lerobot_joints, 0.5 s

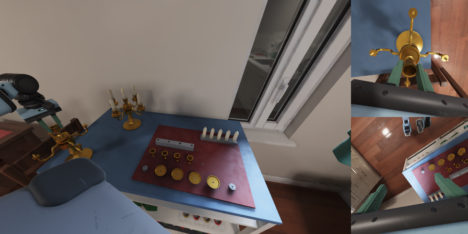R joints 138 34 -67 109 127 -115 88, 335 -146 480, 0 0 -100, 0 100 0, 110. L joints 103 110 -78 86 92 -94 66, 233 726 232, 0 1 -100, -100 2 0, 30. Torso joints 452. Base. Head 30 36. Camera 162 44 591, 70 40 -59, 50 -87 0
{"right_j1.pos": 138.3, "right_j2.pos": 34.4, "right_j3.pos": -67.4, "right_j4.pos": 109.4, "right_j5.pos": 127.0, "right_j6.pos": -114.8, "right_j7.pos": 88.2, "right_grip.pos": 100, "left_j1.pos": 102.8, "left_j2.pos": 109.9, "left_j3.pos": -78.2, "left_j4.pos": 86.0, "left_j5.pos": 92.2, "left_j6.pos": -94.1, "left_j7.pos": 65.5, "left_grip.pos": 27, "t1.pos": 451.6, "forward.pos": 0.0, "left.pos": 0.0, "turn_left.pos": 0.0, "pan.pos": 30.1, "tilt.pos": 36.4}

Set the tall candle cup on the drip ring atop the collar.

{"right_j1.pos": 138.3, "right_j2.pos": 34.3, "right_j3.pos": -67.4, "right_j4.pos": 109.3, "right_j5.pos": 127.0, "right_j6.pos": -114.8, "right_j7.pos": 88.2, "right_grip.pos": 100, "left_j1.pos": 102.5, "left_j2.pos": 110.0, "left_j3.pos": -79.4, "left_j4.pos": 86.1, "left_j5.pos": 92.4, "left_j6.pos": -92.6, "left_j7.pos": 65.4, "left_grip.pos": 0, "t1.pos": 451.6, "forward.pos": 0.0, "left.pos": 0.0, "turn_left.pos": 0.0, "pan.pos": 30.1, "tilt.pos": 36.4}
